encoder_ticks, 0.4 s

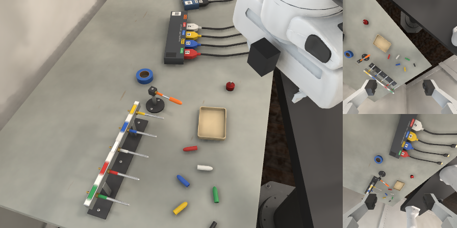R joints -2 -20 -2 129 4 70 61, 513 -383 346, 3 8 -100, -92 -39 -6, 80. L joints 42 -27 3 136 8 68 76, 341 50 343, -4 -12 -99, -57 82 -8, 80. Camera 462 362 646, 10 -59 -80, -99 -9 -6
2023,1822,2023,3516,2095,2839,2746,80,2522,1736,2082,3600,2143,2820,2911,80

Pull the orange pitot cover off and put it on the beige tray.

2023,1821,2022,3516,2095,2839,2746,80,2509,1772,2069,3628,2238,2709,2981,80
